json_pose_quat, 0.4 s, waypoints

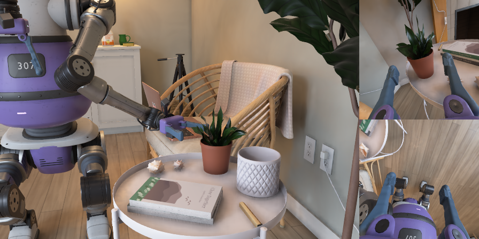R 479 40 831, 0 0 -100, 0 -100 0, 100. L 396 513 609, 87 49 -2, 49 -87 0, 100. Camera 1315 257 917, -94 22 -27, 23 97 -2
{"right": {"position": [0.479, 0.040, 0.831], "rotation": [0.000, 1.000, 0.000, 0.000], "gripper": 0.100}, "left": {"position": [0.396, 0.513, 0.609], "rotation": [0.176, -0.692, -0.179, -0.676], "gripper": 0.100}}

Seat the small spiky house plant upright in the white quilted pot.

{"left": {"position": [0.474, 0.553, 0.604], "rotation": [0.177, -0.692, -0.179, -0.677]}}
